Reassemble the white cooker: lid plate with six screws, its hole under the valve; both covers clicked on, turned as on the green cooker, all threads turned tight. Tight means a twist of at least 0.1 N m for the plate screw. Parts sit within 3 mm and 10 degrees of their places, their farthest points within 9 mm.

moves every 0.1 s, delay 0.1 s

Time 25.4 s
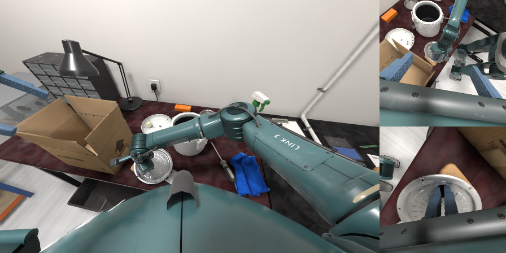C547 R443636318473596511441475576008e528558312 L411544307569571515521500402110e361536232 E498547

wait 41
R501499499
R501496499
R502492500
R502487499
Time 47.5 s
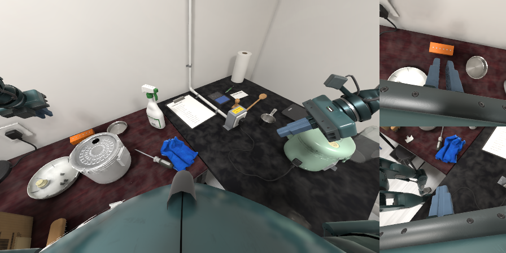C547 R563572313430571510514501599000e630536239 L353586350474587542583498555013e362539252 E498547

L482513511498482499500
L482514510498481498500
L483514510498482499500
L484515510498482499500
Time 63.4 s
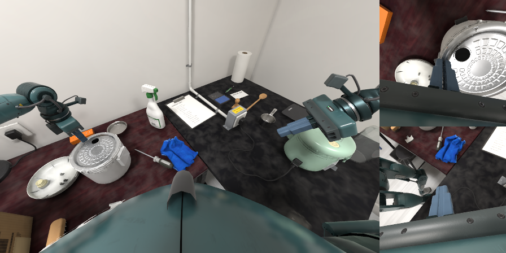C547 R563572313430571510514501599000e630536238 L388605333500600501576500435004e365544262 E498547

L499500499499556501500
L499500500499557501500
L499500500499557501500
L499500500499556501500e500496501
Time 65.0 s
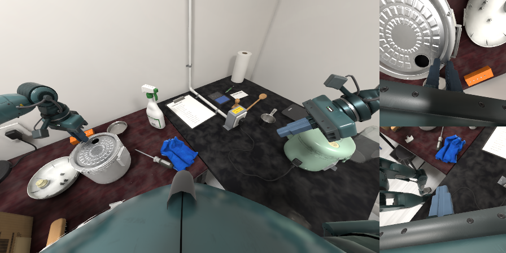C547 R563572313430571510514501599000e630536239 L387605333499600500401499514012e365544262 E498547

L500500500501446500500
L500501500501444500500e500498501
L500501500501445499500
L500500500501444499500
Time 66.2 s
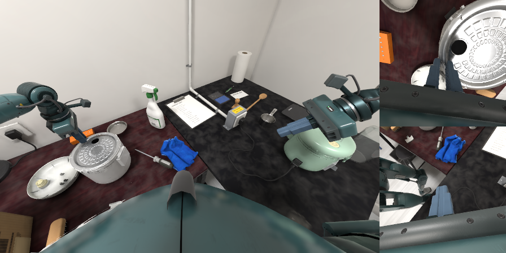C547 R563572313430571510514501599000e630536239 L387605333499600500564500424012e365544262 E498547

L500500500501444500500
L500500500501444500500
L500500500501445500500
L500500500501444500500
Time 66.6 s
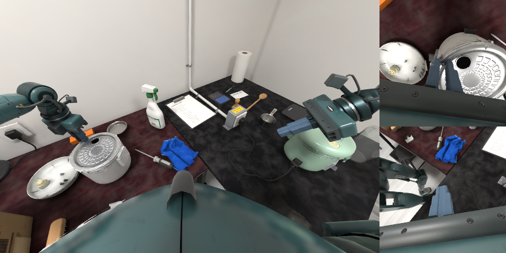C547 R563572313430571510514501599000e630536239 L387605333499600500600501496012e365545262 E498547

L500500500501444500500e500497501
L500500500501444500500
L500500500501444500500
L500500500501444500500
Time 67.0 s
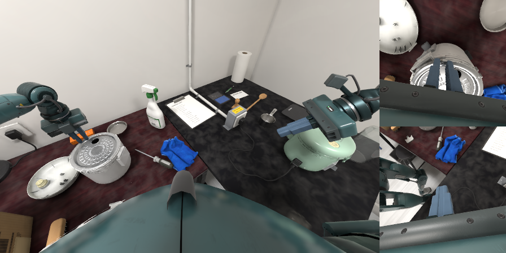C547 R563572313430571510514501599000e630536239 L387605333500600500570500572012e365544262 E498547

L500500500501444500500
L500500500501444500500
L500500500501444500500
L501500500501445500500
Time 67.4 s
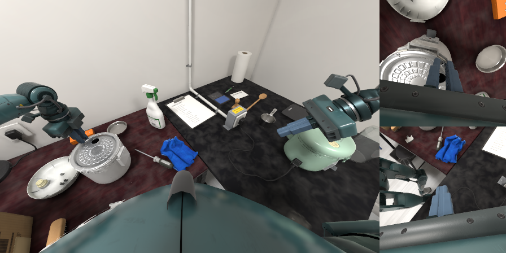C547 R563572313430571510514501599000e630536239 L387605333499600500493500600012e365545262 E498547

L501500500501444500500
L500500500501448500500e500498501
L499500500501467500500
L499500500500488500500
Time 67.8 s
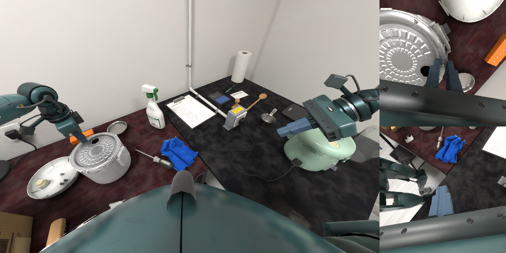C547 R563572313430571510514501599000e630536239 L388605333499600500423499564012e365545262 E498547

hold
L501500500500500500500
hold
L500500500
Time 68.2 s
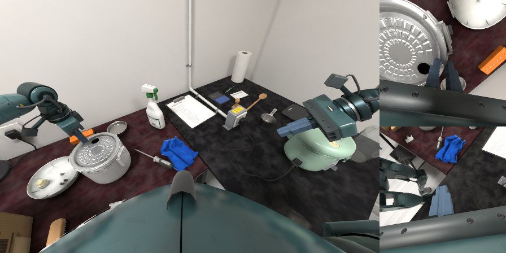C547 R563572313430571510514501599000e630536239 L387605333499600500416499555012e365545262 E498547

L499500500500500500488
hold
hold
hold
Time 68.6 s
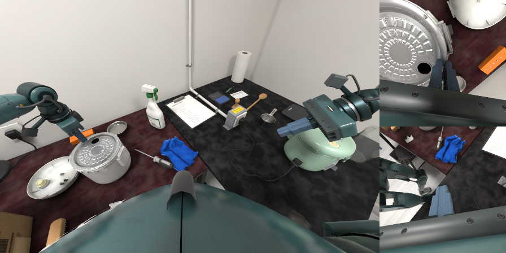C547 R563572313430571510514501599000e630536239 L387605333499600500416499555005e365545262 E498547

L500500500500504500500
L500500500500523500500
L500500500499544500500
L500500500499554500500
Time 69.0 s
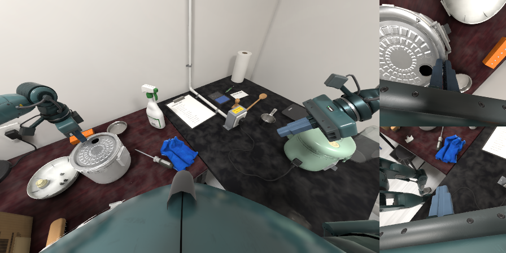C547 R563572313430571510514501599000e630536239 L387605333499600501431499573004e365545262 E498547

L500500500499556500500
L500500500499557500500
L500500500499557501500
L500500500499556501500
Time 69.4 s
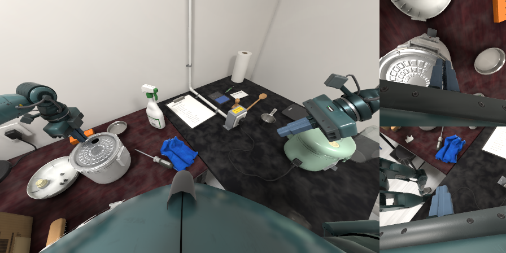C547 R563572313430571510514501599000e630536239 L387605333500600501508499600004e365545262 E498547

L500500500499556500500e500497501
L500500500499556500500
L500500499499556500500
L500500499499556501500
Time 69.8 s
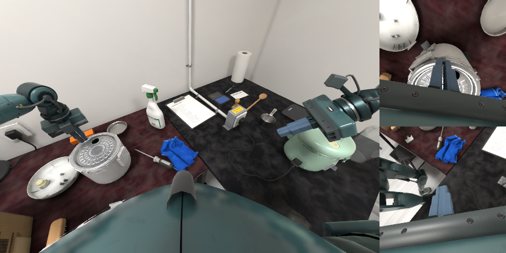C547 R563572313430571510514501599000e630536239 L387605333500600501580500561004e365545262 E498547

L500500499499555501500
L500500499498556500500
L500500500498556500500
L500500500499556500500
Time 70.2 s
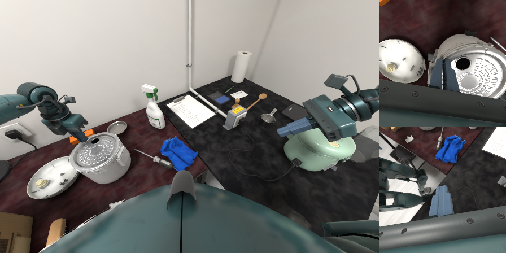C547 R563572313430571510514501599000e630536239 L387605333499600500598501482004e365545262 E498547

L500500500499557500500e499495499
L500500500499556500500
L500500500499556500500
L500500500499556500500
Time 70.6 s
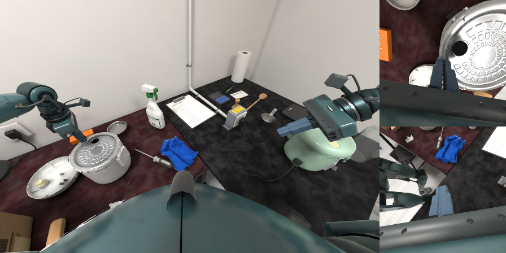C547 R563572313430571510514501599000e630536239 L387605333499600500552501415004e365544262 E498547

L500499500499556500500
L500499500499556500500
L500500500499556500500
L500500500499557501500
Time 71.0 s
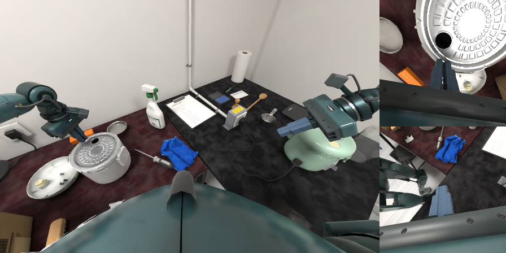C547 R563572313430571510514501599000e630536239 L387605333500600500472500404004e365544262 E498547

L500500500499556501500
L500500500499556501500
L500500499499557501500
L500500499499557501500
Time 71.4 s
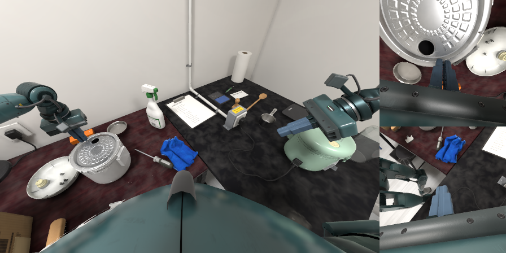C547 R563572313430571510514501599000e630536239 L387605333500600501410500457004e365544262 E498547

L500500499499553501510e500496501
L500500499499533501508
hold
L499500500500502500500
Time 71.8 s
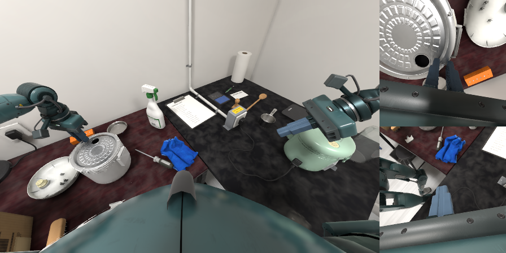C547 R563572313430571510514501599000e630536239 L387605333499600501401499516012e365543262 E498547

L500500501500496500500
L500500500500477500500
L500500500501456500500
L500500500501446500500
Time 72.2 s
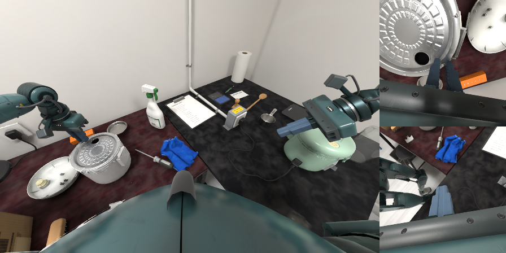C547 R563572313430571510514501599000e630536239 L387605333499600500400499493012e365544262 E498547

L500500500501445499500
L500500500501444499500
L500500500501444500500
L500500500501444500500
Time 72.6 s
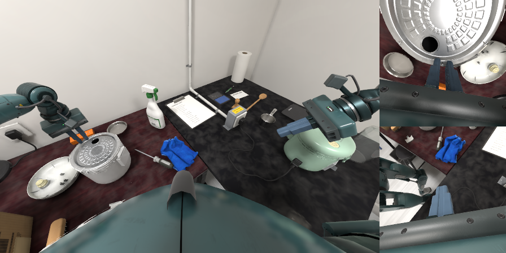C547 R563572313430571510514501599000e630536239 L387605333500600500438500421012e365544262 E498547

L500500500501444500500
L500500500501444500500e500498501
L500500500501444500500
L500500500501444500500
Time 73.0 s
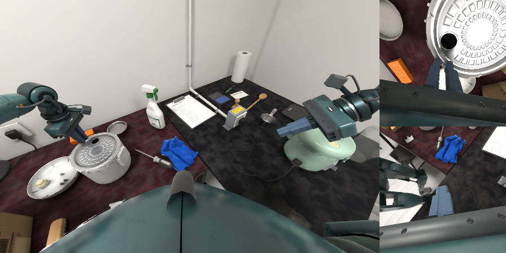C547 R563572313430571510514501599000e630536239 L387605333499600500517500401012e365544262 E498547

L500500500501444500500
L500500500501445500500
L500500500501444500500
L500500500502444500500
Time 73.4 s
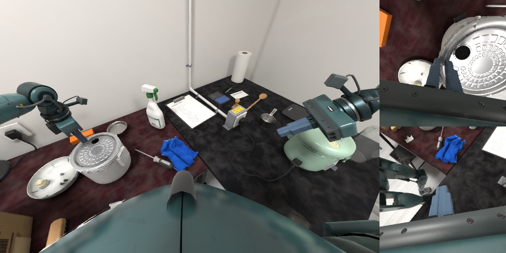C547 R563572313430571510514501599000e630536239 L387605333499600500585501447012e365545262 E498547

L500500500502444500500e500498501
L500500500501444500500
L500500500501444500500
L500500500501445500500
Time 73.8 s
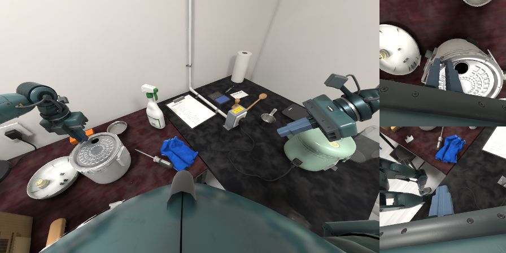C547 R563572313430571510514501599000e630536239 L387605333499600500596501528012e365544262 E498547

L500500500501445500500
L500500500501444499500
L500500500501443499500
L500500500501444500500e500497501
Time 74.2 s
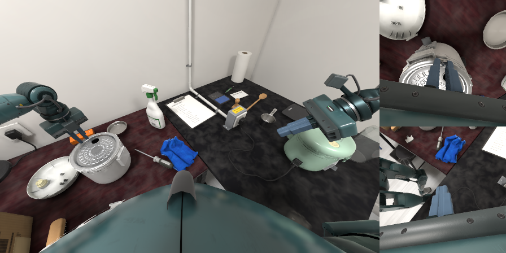C547 R563572313430571510514501599000e630536239 L387605333500600500544500590012e365545262 E498547

L500500500501444500500
L500500500501445500500
L500500500501445500500
L500500500501444500500
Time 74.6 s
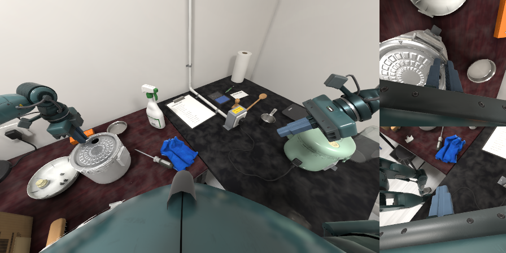C547 R563572313430571510514501599000e630536239 L387605333499600500463499593012e365545262 E498547

L500500500501448500500
L500500500500468500500
L500500500500489500500
hold
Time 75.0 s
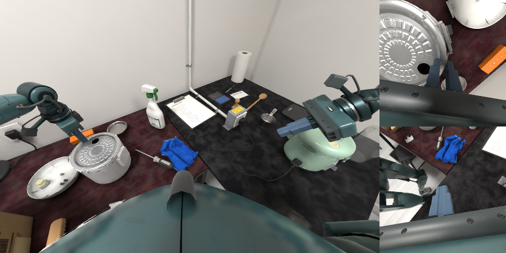C547 R563572313430571510514501599000e630536239 L387605333499600500417499555012e365546262 E498547

hold
L500500500500500500488
hold
hold
hold
